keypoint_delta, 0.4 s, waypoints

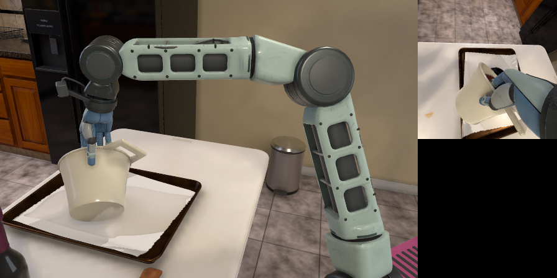R -238 361 637, 10 86 -50, -48 48 73, 0, tips 13 34 104, 17 47 105, 3 42 106, -11 43 100, -24 44 91. Camera 554, 1 43 90, 100 -3 0

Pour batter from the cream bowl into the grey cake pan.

R488502542513462459515470453t497527486i499481490m501495497r501498499l500497499
